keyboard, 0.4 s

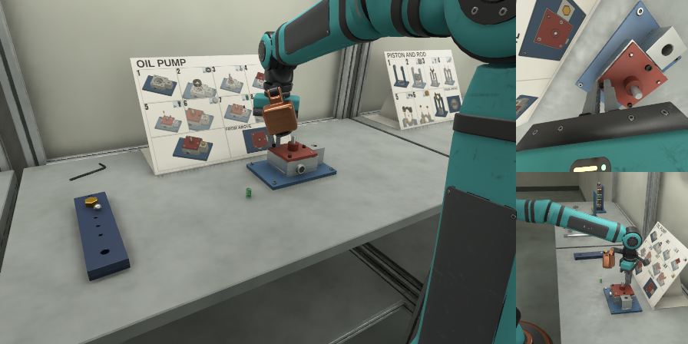R 53 299 774, 0 100 -1, 99 0 -14, 9. Camera 375, 2 45 89, 100 -3 0

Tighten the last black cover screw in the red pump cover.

> d1 e48 x9
